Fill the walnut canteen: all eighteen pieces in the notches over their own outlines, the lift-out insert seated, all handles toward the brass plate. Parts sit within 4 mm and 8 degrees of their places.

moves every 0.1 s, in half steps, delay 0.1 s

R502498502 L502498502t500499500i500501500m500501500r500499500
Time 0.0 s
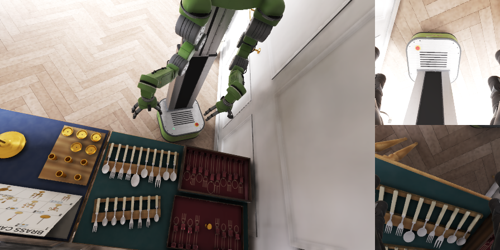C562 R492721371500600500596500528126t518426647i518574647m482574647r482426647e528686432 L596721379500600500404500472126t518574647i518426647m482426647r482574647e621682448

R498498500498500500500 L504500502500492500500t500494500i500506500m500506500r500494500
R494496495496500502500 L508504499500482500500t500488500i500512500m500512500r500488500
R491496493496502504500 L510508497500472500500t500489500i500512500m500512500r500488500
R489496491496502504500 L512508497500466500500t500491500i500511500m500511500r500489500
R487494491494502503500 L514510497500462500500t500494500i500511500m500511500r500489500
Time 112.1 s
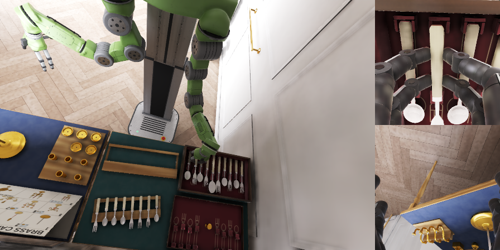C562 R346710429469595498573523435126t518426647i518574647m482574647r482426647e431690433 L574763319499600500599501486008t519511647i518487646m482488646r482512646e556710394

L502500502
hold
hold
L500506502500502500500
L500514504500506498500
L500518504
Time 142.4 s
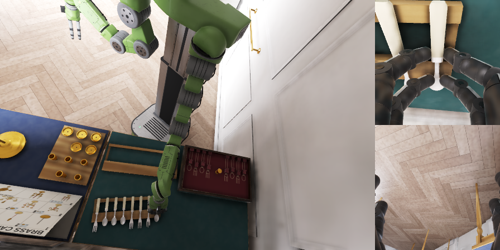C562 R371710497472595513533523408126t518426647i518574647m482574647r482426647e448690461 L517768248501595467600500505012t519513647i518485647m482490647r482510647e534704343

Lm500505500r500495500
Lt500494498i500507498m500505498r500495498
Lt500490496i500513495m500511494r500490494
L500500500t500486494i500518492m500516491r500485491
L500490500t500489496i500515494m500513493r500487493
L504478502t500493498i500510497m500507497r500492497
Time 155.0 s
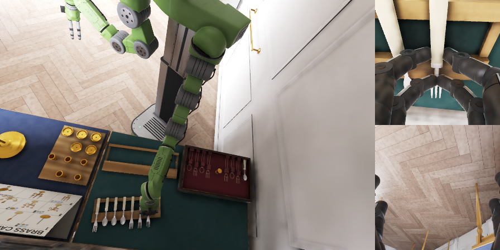C562 R371710497472595513533523409126t518426647i518574647m482574647r482426647e448690461 L506768247501594467600501506008t518511647i518487647m482494645r482506645e529701340

L504478502
L519468508
L543466518500502500500
L568462528
L587464536500502500500
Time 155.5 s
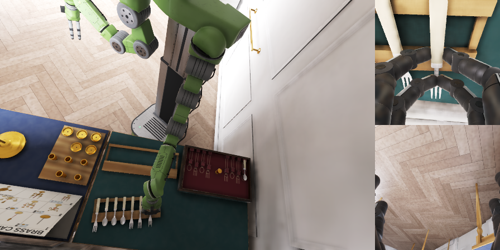C562 R371710497472595513533523409126t518426647i518574647m482574647r482426647e448690461 L512762249501594467600501505008t518511647i518487647m482495645r482505645e534704345

L599466539500504500500
L605468542
L607470542502504498500
L607474542502504498500
L607476542500504498500
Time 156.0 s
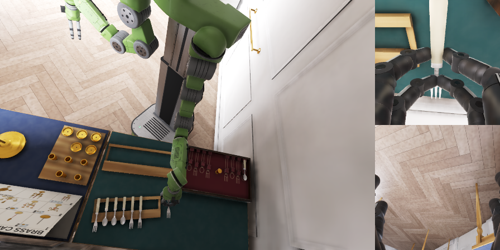C562 R371710497472595513533523408126t518426647i518574647m482574647r482426647e448690461 L537753260500594467600501501007t518511647i518487647m482495645r482505645e543709357

L607476542500504500500
L608478544502504500500
L608480544502504498500
L608482544502504498500
L609484542500504498500
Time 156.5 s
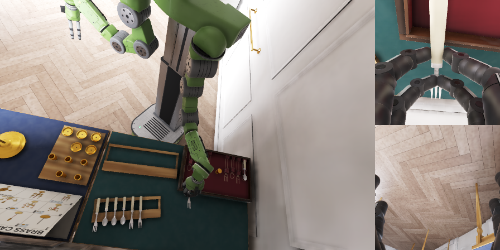C562 R371710497472595513533523408126t518426647i518574647m482574647r482426647e448690461 L564747271498594467600501497007t518511647i518487647m482495645r482505645e550710365

L611486542500504500500
L610488544500504500500
L608490544502504498500
L608492544502504498500
L608494544502504498500
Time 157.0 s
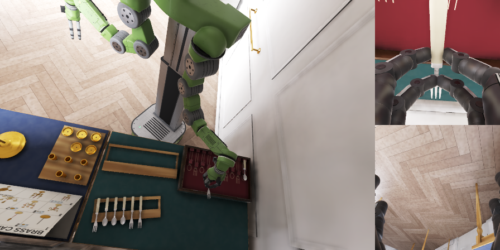C562 R371710497472595513533523408126t518426647i518574647m482574647r482426647e448690461 L589744282497594467600501494007t518511647i518487647m482495645r482505645e556709367

L608496544500504498500
L608500544500504498500
L608504544500504500500
L606512544
L605518542500502498500
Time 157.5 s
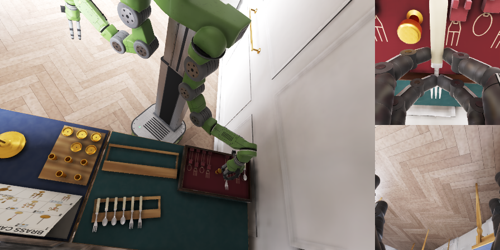C562 R371710497472595513533523408126t518426647i518574647m482574647r482426647e448690461 L620744295495594467599501489007t518511647i518487647m482495645r482505645e569705365

L595524539500502498500
L581524534500504498500
L560526526
L543522518
L521514510
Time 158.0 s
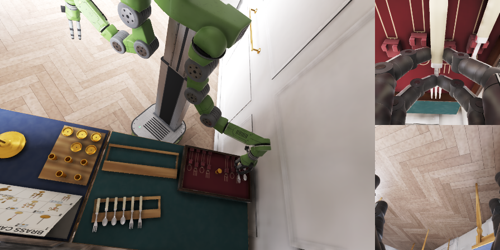C562 R371710497472595513533523408126t518426647i518574647m482574647r482426647e448690461 L641751303494594467599501486007t518511647i518487647m482495645r482505645e580702365

L506504505500500498500
hold
hold
hold
L500498500
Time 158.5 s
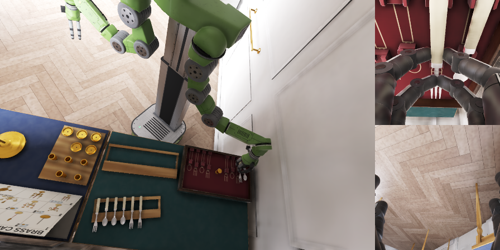C562 R371710497472595513533523409126t518426647i518574647m482574647r482426647e448690461 L643752304495594467599500486007t518511647i518487647m482495645r482505645e580702365

hold
L498498500
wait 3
L500506500502500500500
L500512500504500500500
L500518500
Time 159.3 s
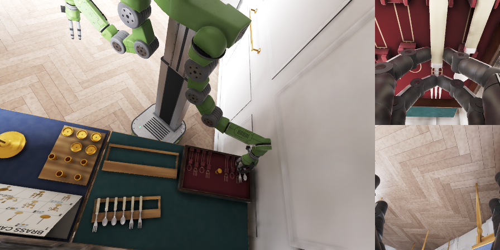C562 R371710497472595513533523408126t518426647i518574647m482574647r482426647e448690461 L642753304495595468599500486007t518511647i518487647m482495645r482505645e580702364

L500518500
hold
L500502500
hold
hold
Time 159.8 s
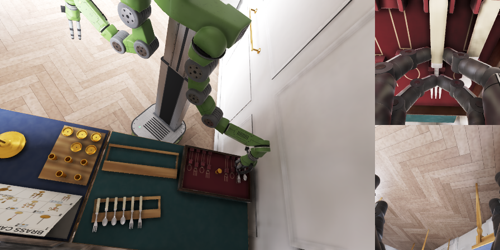C562 R371710497472595513533523409126t518426647i518574647m482574647r482426647e448690461 L642756304495595469599501486008t518511647i518487647m482495645r482505645e581703364

Lt500494498i500510497m500507497r500493497
Lt500501500i500501500m500501500r500499500
Li500499500m500499500r500501500
Lt500501500i500498500m500499500r500502500
Lt500501499i500498499m500498499r500502499
Lt500502499i500497499m500497499r500502499
Lt500506499i500495499m500492500r500508500
Lt500504500i500496500m500491501r500509501
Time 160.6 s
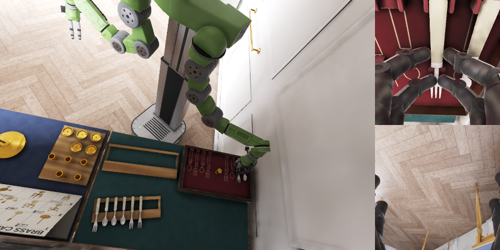C562 R371710497472595513533523409126t518426647i518574647m482574647r482426647e448690461 L642756304495595469599501486014t518514646i518484646m482491645r482509645e581703364

Li500499500
Lm500496501
L500492500
L500478500
L488468497
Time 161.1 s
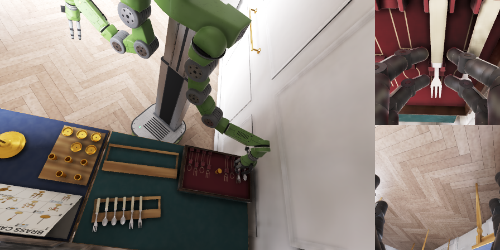C562 R371710497472595513533523409126t518426647i518574647m482574647r482426647e448690461 L642755304495595469599501486020t518518647i518482646m482483646r482517646e581702364

L469466491
L445464483
L424462477500498500500
L410464472
L400472469500498500500
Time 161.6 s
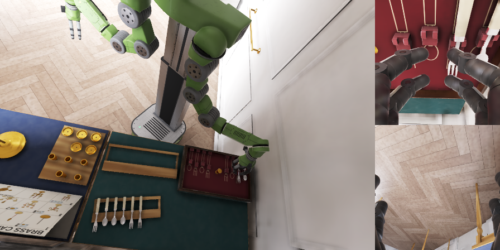C562 R371710497472595513533523409126t518426647i518574647m482574647r482426647e448690460 L630746300496595468599500487020t518518647i518482646m482483646r482517646e572704365

L397478466500498502500
L395486466500498502500
L395492466500496502500
L395496466
L395500466500498502500
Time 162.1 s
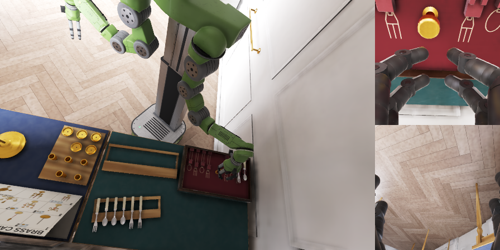C562 R371710497472595513533523409126t518426647i518574647m482574647r482426647e448690460 L603741290497595468600500491020t518518647i518482646m482483646r482517646e559708367

L395504466500498502500
L395508466500496502500
L395510466
L397510466498496502500
L397512466
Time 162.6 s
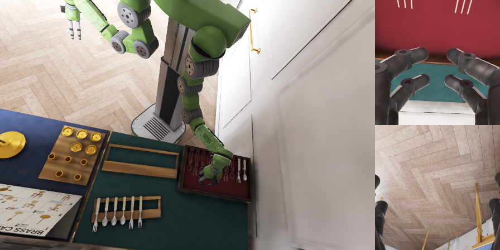C562 R371710497472595513533523409126t518426647i518574647m482574647r482426647e448690460 L576743281498595469600500493020t518518647i518482646m482483646r482517646e551710368

L397514466500496502500
L397516466
L399518467500498502500
L397518466498496502500
L396520468
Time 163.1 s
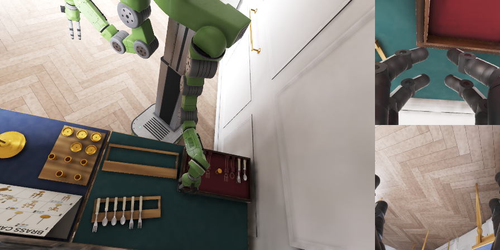C562 R371710497472595513533523409126t518426647i518574647m482574647r482426647e448690461 L548747271499595469600500497020t518518647i518482646m482483646r482517646e545710364

L398520469498496500500
L399520467
L399520467500498502500
L399520467500498502500
L399520467498496502500
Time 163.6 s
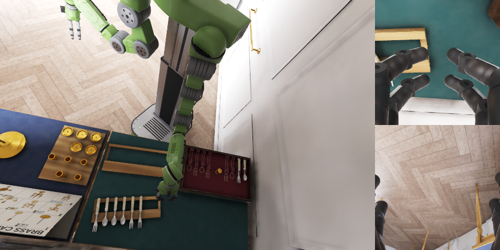C562 R371710497472595513533523409126t518426647i518574647m482574647r482426647e448690461 L521753262501595469600500500020t518518647i518482646m482483646r482517646e537708354

L399522467
L399522467498498502500
L399520467500498502500
L399520467500498502500
L404516469498498502500
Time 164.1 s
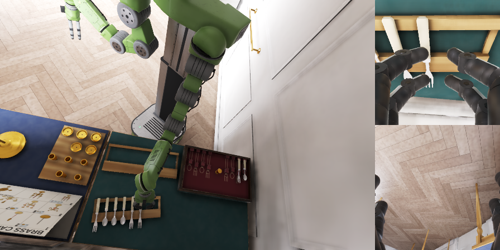C562 R371710497472595513533523409126t518426647i518574647m482574647r482426647e448690461 L497758254501595468600499503020t518518647i518482646m482483646r482517646e527703345

L414514472498498502500
L428510475
L446504481500498502500
L467502489
L489500493
